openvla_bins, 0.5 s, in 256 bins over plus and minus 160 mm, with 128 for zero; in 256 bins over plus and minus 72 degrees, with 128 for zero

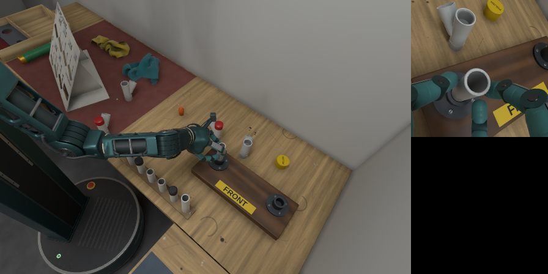R 48 55 838, 67 41 62, 3 81 -58, 27, tips 0 -37 154, 12 7 152, -13 8 152. Base. Camera 832, 6 -58 -81

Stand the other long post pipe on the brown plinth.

77 140 81 127 139 135 131 128 119 127 143 137 128 115 136 128 128 128 128
